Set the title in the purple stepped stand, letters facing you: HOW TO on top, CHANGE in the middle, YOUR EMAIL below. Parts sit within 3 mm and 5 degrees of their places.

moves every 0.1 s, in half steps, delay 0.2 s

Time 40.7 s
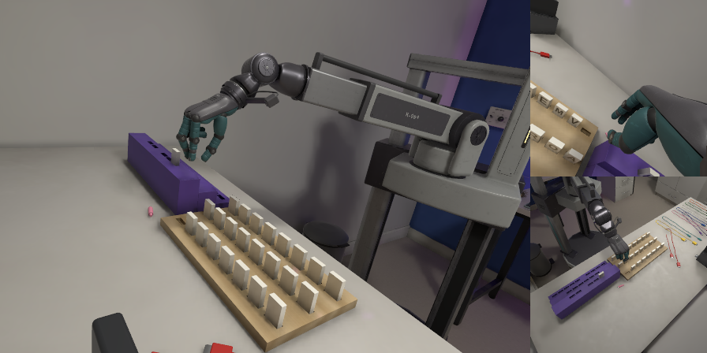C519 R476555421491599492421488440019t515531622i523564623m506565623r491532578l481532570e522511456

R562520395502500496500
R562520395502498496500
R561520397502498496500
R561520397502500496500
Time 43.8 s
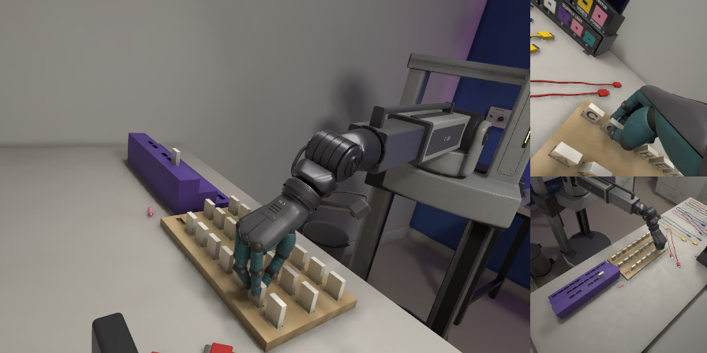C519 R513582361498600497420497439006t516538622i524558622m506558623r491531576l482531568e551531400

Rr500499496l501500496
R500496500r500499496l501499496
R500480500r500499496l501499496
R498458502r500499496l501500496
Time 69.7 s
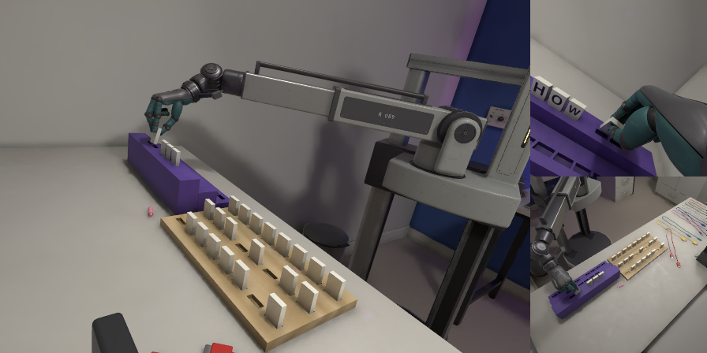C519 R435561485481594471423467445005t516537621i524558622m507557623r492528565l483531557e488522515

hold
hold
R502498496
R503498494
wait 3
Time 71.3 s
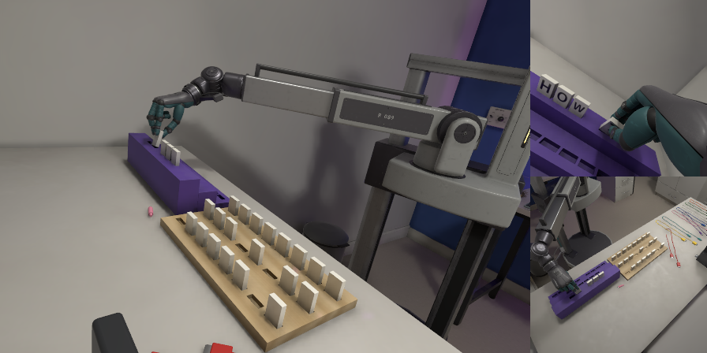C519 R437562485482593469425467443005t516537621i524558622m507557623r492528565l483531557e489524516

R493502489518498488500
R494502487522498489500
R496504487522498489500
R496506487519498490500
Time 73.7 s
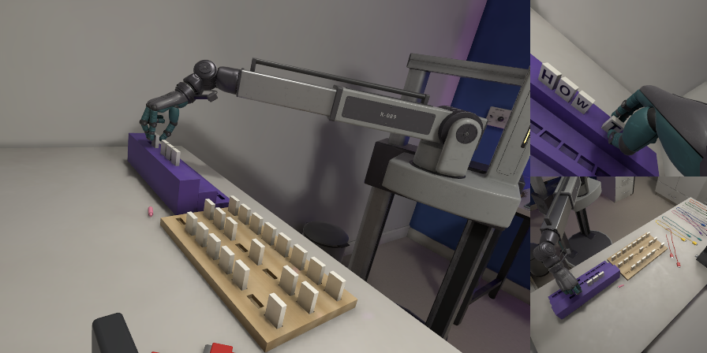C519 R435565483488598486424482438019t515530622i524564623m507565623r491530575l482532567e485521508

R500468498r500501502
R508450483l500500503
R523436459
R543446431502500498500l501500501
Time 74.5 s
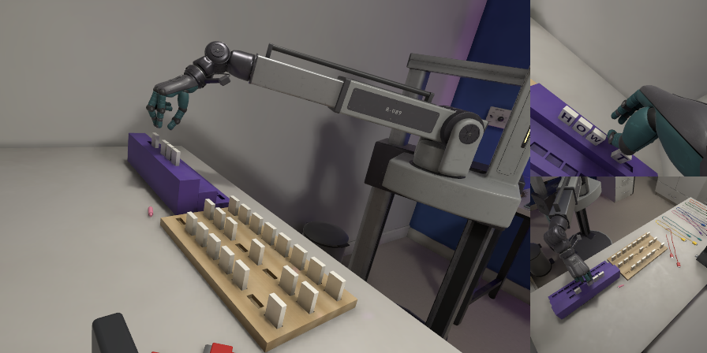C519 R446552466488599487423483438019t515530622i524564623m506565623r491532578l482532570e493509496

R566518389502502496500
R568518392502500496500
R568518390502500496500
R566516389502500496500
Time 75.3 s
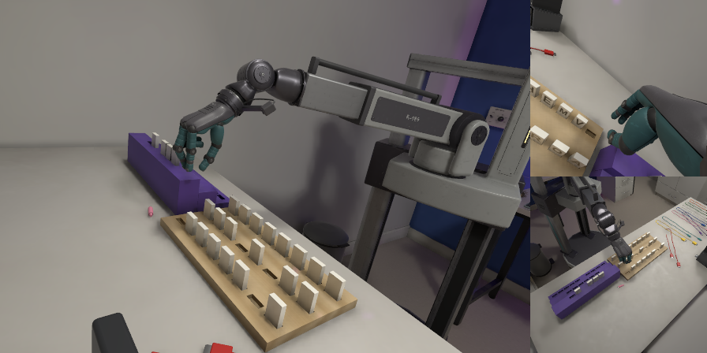C519 R476560418493600493422490438019t515530622i524564623m506565623r491532578l482532571e520513453

R568516392502502496500
R566516391502502496500
R566518391502500496500
R561528399
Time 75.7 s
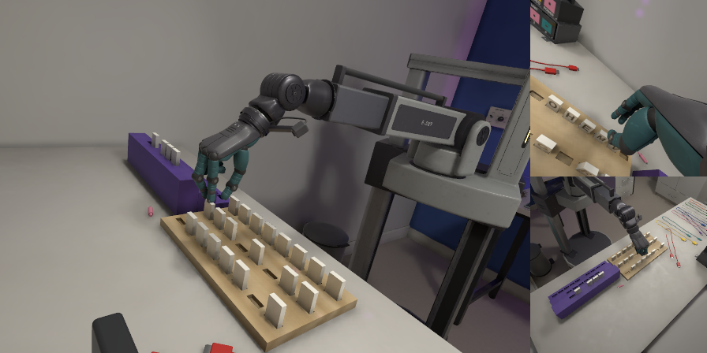C519 R493564390496600496421494439019t515530622i524564623m506565623r491532578l482532571e536516426

R553542414500500498500
R538550438500500498500
R518550468
R503536490
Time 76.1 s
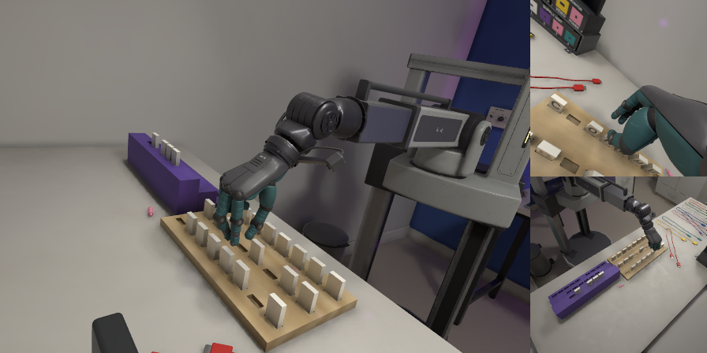C519 R504571373497600497421496439019t515530622i524565623m506565623r491532578l482532571e543521412

R500516498
hold
hold
hold
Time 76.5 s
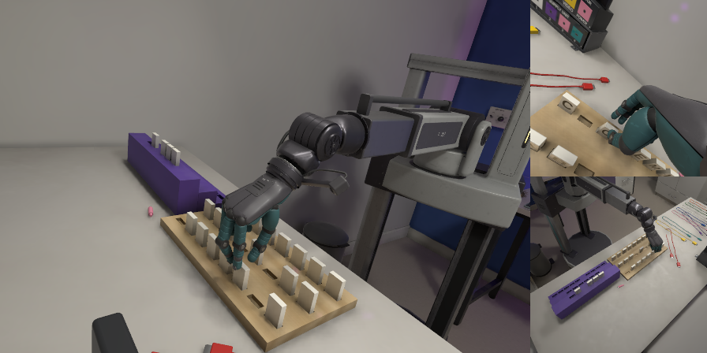C519 R506577370497600497421496439019t515530622i524565623m506565623r491532578l482532571e545527408

hold
hold
R498500502
hold
R498500502
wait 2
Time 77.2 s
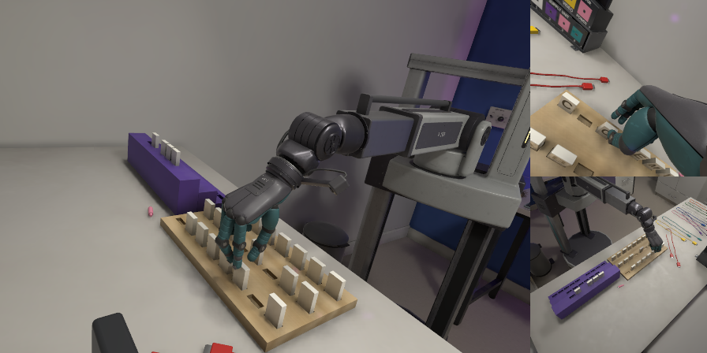C519 R506577370497600497421496439019t515530622i524565623m506565623r491532578l482532571e545527408

R500512500t500501500i500496499m500499500
R500522500t500504500i500493499m500495500
R498524498i500495499
R498520498t500504500m500495500
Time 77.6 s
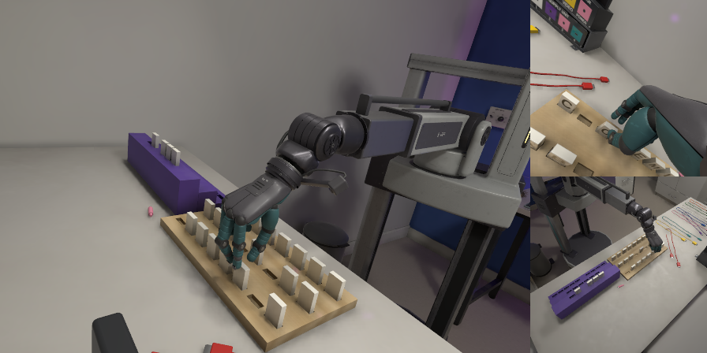C519 R506578371497600497421496439019t515531622i524563623m506564623r491532578l482532571e545528409

R500512500t500504500i500498499m500495500
Ri500495499m500495500
Rt500499500i500497499m501500500
Rt500504499i499504501m500498499l501500500
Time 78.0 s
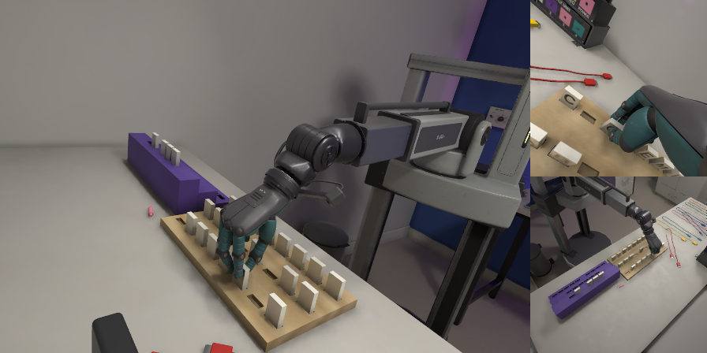C519 R506582370497600497421496439009t515535622i524558622m506558623r491532578l482532571e545531409

Rt501512495i499502500m500495497r500499496l501500497
Rt502518493i499497499m499492496l502499496
Ri499493498m499491496r500499496
Rr500499496l502499496
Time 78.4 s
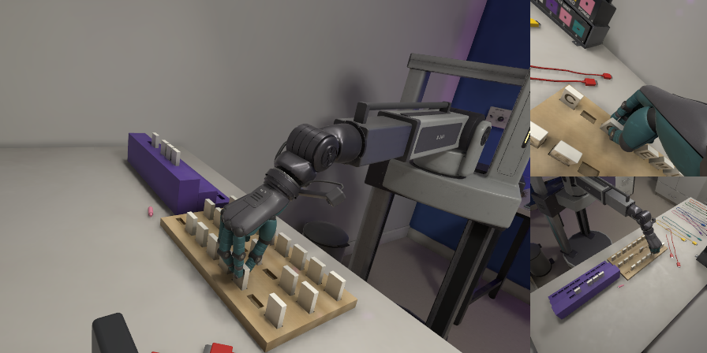C519 R506582371497600497421496439007t516536621i523560622m506557623r491531578l482532570e545531409

R498496500m499490495r500499496l501499496
R498478500r500499496l501499496
R498454502r500499496l501500496
R495426507m500491496r500499496l501500497
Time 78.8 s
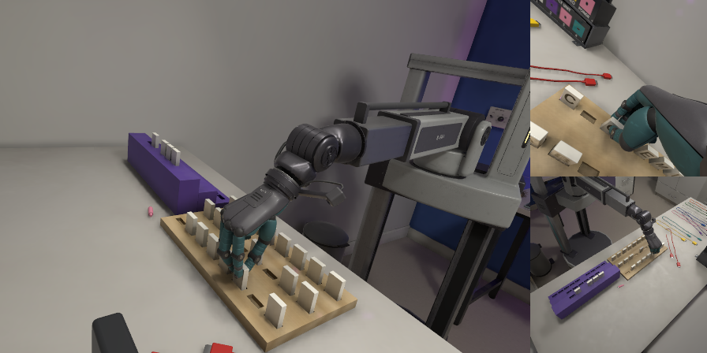C519 R506582371497600497421496439005t516538621i523559622m506557623r492530573l483531564e545531409

R487406521t501514494r500499496l501500497
R467414552r500499496l500500498
R447434582498500502500
R435456601496498503500r500500496l500501499
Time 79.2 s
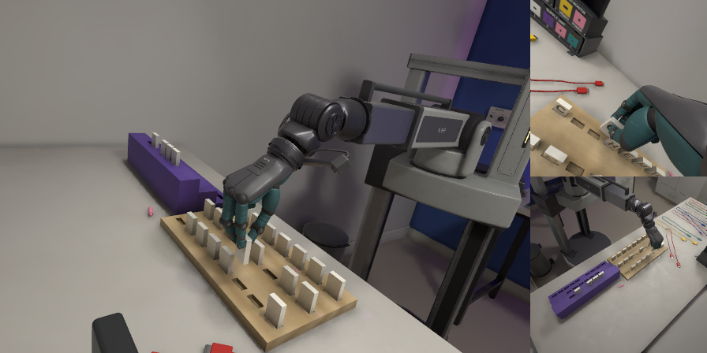C519 R504567373497600497421496439005t516538621i523559622m506557622r492529569l484530560e544518411

R432474608494498503500
R432480610494500503500
R432482610493500505500
R430482610493500505500
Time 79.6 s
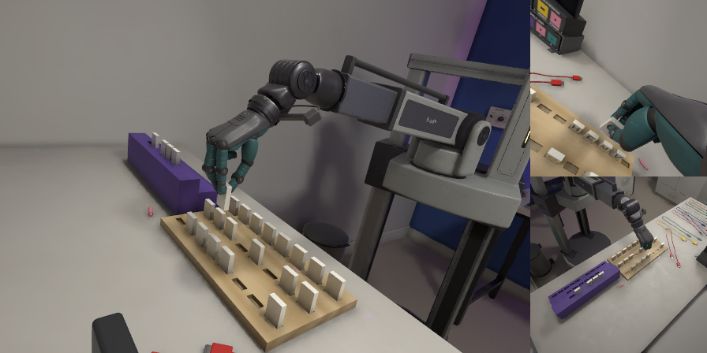C519 R491556394496600494422493438005t516538621i523559622m506557623r492528565l483531557e534510430

R432480608493500505500
R432480608493500505500
R432480608491500507500
R432480608491500507500
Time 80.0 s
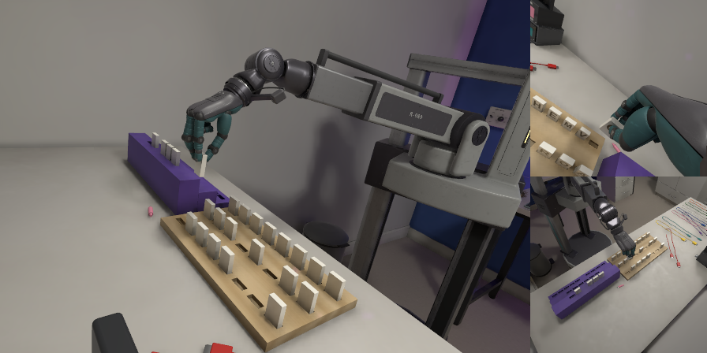C519 R474551421491599487422485439005t516538621i523559622m506557623r492528565l483531557e519508459

R432480610493500505500
R432480608493498505500
R432480608493498505500t500514494r500500498l501500500
R432480608493500505500
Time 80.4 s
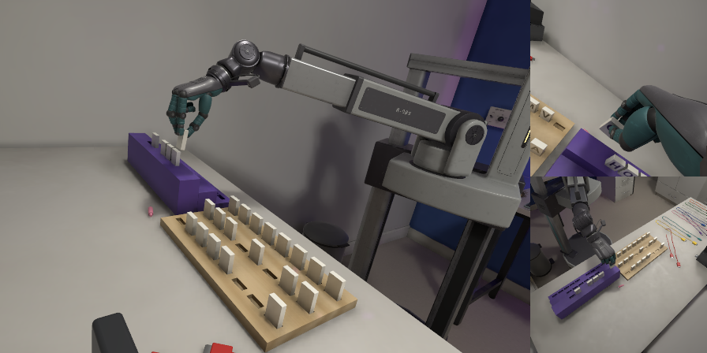C519 R461547443488597481423479440005t516538621i523559622m506557623r492528565l483531557e510506476

R432480608493500505500
R432480606493500505500
R432484606493500505500
R435502601496500503500
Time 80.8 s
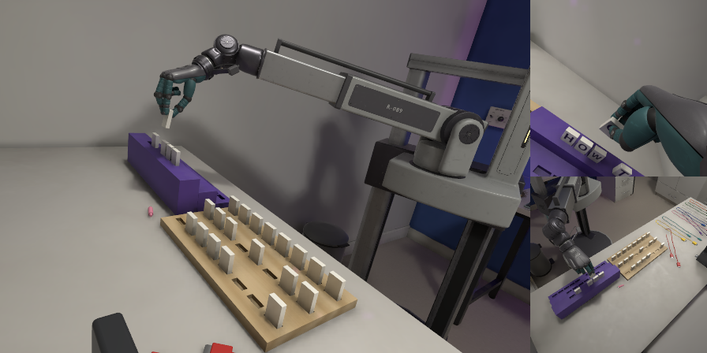C519 R446542467484596475425472440005t516538621i523559622m506557623r492528565l483531557e497505499

R443526587498500504500
R467564550
R490592515
R501582496
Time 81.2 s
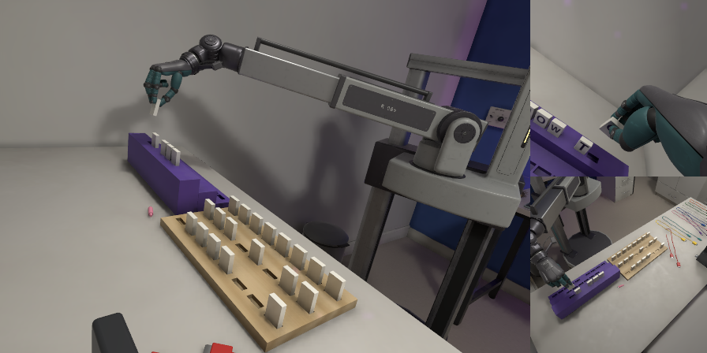C519 R431543490482594471426467441005t516538621i523559622m506557623r492528564l483531556e483507520

R501556496
R501528496
hold
R501498496500500500500t499513495
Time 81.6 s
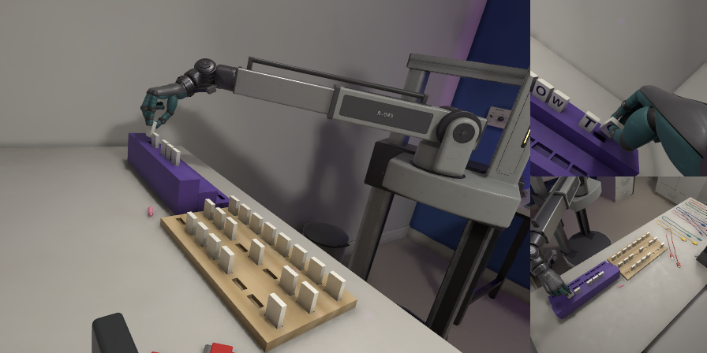C519 R430560492481594471426467441005t516538621i523559622m506557623r492528564l483531556e482522522

hold
R502500498
R504504499498498502500
R506506499493498505500
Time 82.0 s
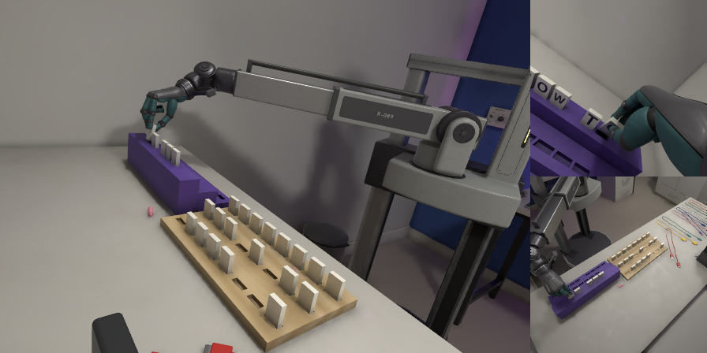C519 R430560492481594471426467441005t515537621i523559622m506557623r492528564l483531556e482522522

R504506501496498503500
R504506501
R504506502
R502504502
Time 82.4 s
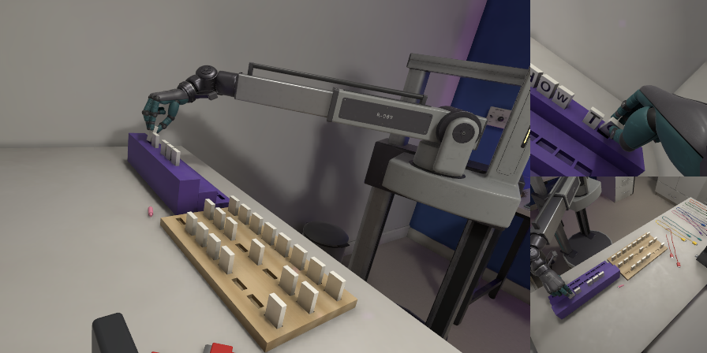C519 R431561492479592468428463442005t515537621i523558622m506557623r492528564l483531556e483525523

R498502500502500496500
R496502498507498491500
R493504493516498488500
R492504487522498487500
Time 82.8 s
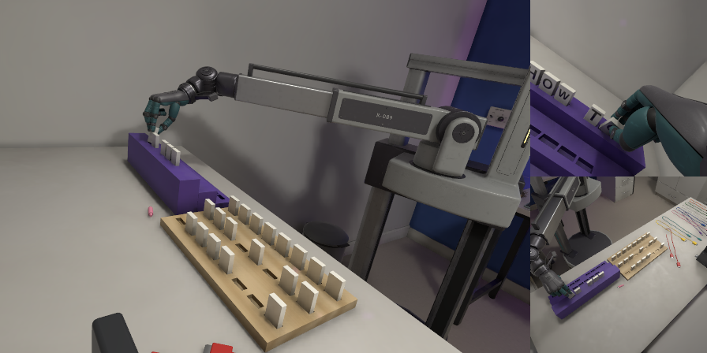C519 R431563493480593468427465441005t515537621i523558622m506557623r492528564l483531556e483525524

R494504485522498489500
R494506485519498490500
R495506489517500492500
R497506490517500496500
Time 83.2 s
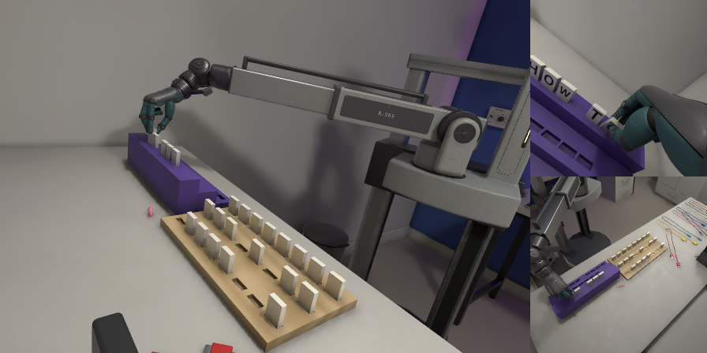C519 R430563491490598481426480436005t515537621i523558622m506557623r492528564l483531556e478520518

R499504492512500500500
hold
R500502498
hold
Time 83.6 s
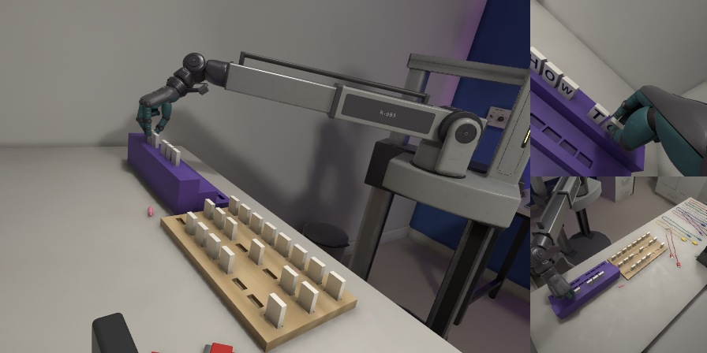C519 R430565490493599492425490434005t515537621i523558622m506557623r492528564l483531556e476518513

hold
R500504500491498509500t500507498i499497499m500496498r500500499
R502504500484498518500t501500500i500501500m500501500r500499500
R502502500488500513500t500499500r499500500
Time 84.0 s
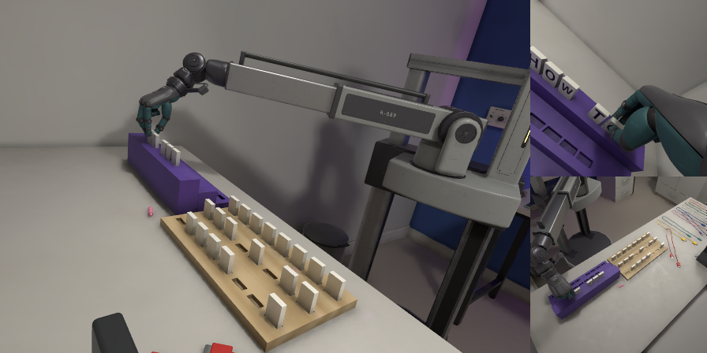C519 R430565490493599491426489434005t515537621i523558622m506557623r492528564l483531556e477519514

Rr500500499
R500502498t499499500i500500499m500501500r500501500
Rt499499500i500501500
Rt499497500i500503500m500503500
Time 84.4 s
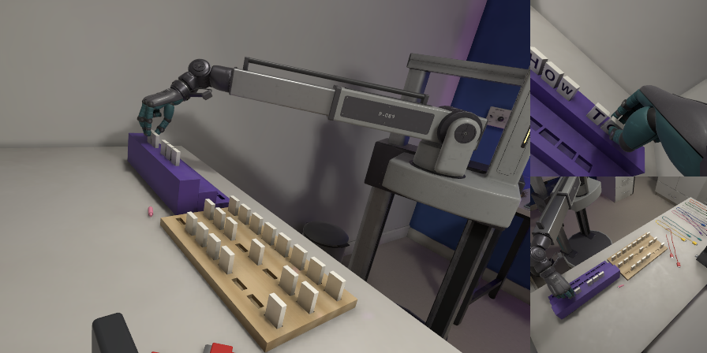C519 R430565490486598485427479435009t516536621i523560622m506558623r492528565l483531557e479521516

Rt500497500r500500499
R501500496t500497500i500503500m500504500r500500503l500499503
R501498494t500498500i500502501m500503500r499501507l499500505
Rr499501505l499501510
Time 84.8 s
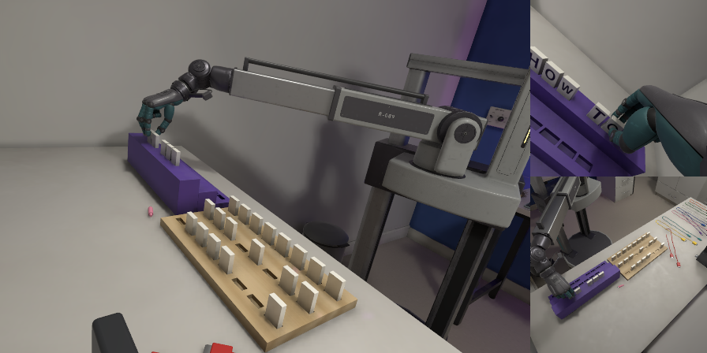C519 R430565490485598485427479435014t515533621i523563622m506561623r493529565l484531557e480521516

Rt500499501m500501500r499500503
Rr500501503l500500503
Rr500501503l500500504
R500488498r500501503l500501504
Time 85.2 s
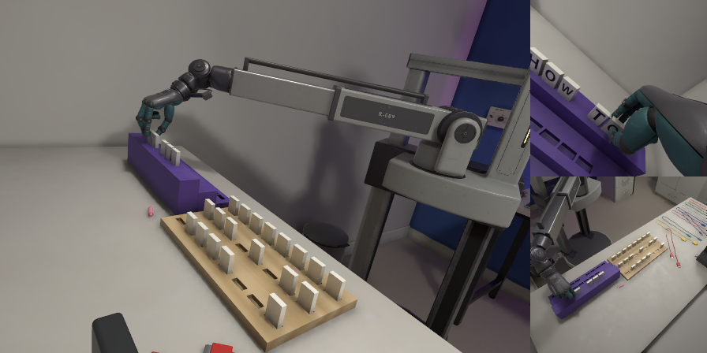C519 R430565490485598485427479435018t515531622i523565623m506564623r492529572l482531565e480521516

R502468496r500501503
R510448483r500501503l500501502
R525434459500502500500l500501502
R545446429502502498500
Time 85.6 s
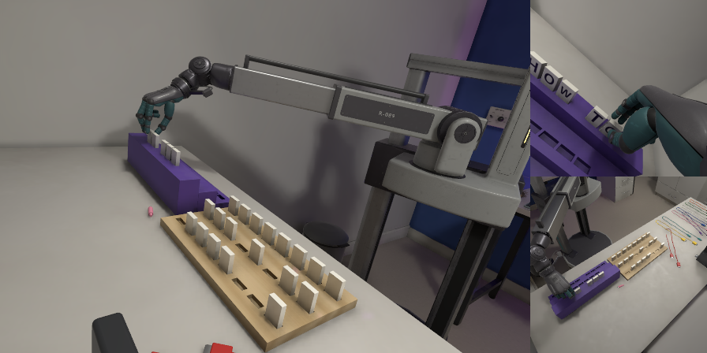C519 R430562490486598485427479435019t515531622i523565623m506564623r492531576l482532569e480518516

R562474405
R570500390502500498500
R571510388502502496500
R571514388502502496500
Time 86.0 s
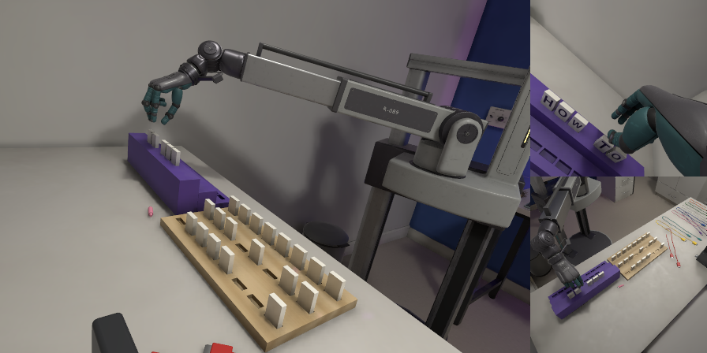C519 R439551476486598486426480435019t515531622i523565623m506564623r492531578l482532570e489509503

R571514388502502496500
R571514388
R568514390502500496500
R570514392502502496500
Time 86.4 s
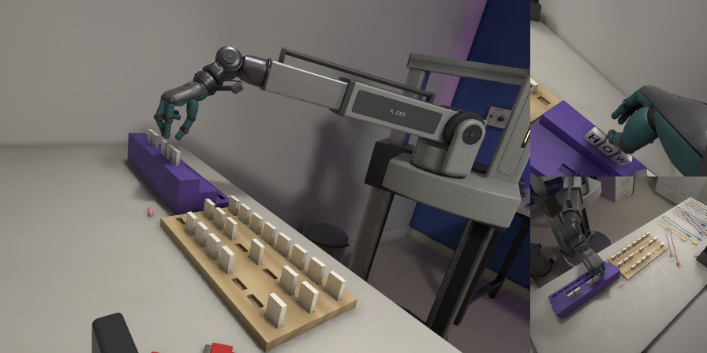C519 R455554451488599488425483436019t515531622i523565623m506564623r492531578l482532570e504511481

R570514390502502496500
R570516390502500496500
R571516388502502496500
R570514390503502494500
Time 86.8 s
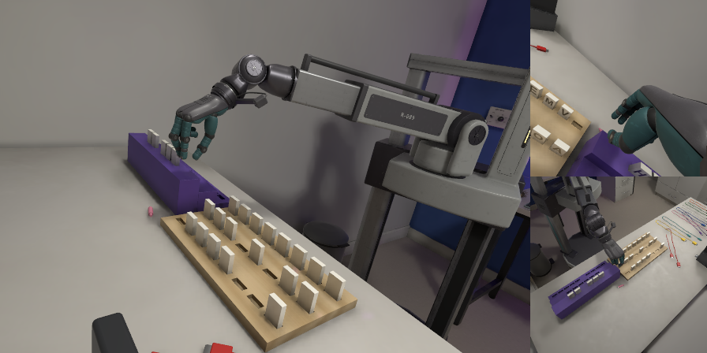C519 R471557427490599491424487437019t515531622i523565623m506564623r492531578l482532570e518513459

R568514390503500494500
R568514390502500496500
R570514390502502496500
R570514390502502496500
